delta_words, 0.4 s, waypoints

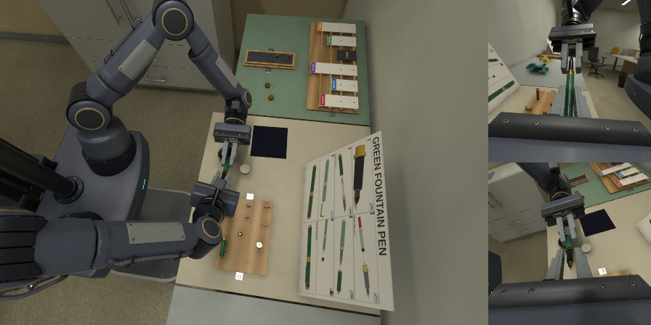R -87 698 269, 11 58 81, 96 15 -24, 18. L -78 729 329, -14 0 -99, -99 0 14, 13. Base. Camera 895, -4 91 41, 100 4 0

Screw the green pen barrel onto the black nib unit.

R right 0 tipnear 6 ccw 30 tipright 41 L right 0 close 5 B500500500
